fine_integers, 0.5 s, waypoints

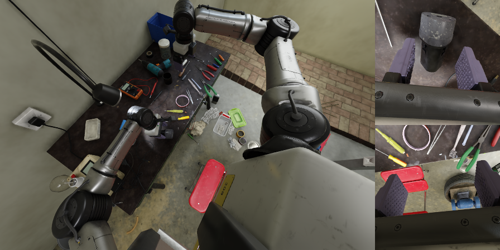R 450 -463 246, 0 0 -100, 0 -100 0, 94. L 404 -157 74, -28 -14 -95, -44 90 0, 57. Camera 189 -48 681, 19 -31 -93, -86 -51 0
45047,-46306,24569,31404,5,-5,9400,40407,-15683,7420,6328,-27610,1007,5700

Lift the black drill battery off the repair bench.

45042,-46303,24572,31404,3,-5,9400,42063,-15219,3732,6436,-27598,1038,5700
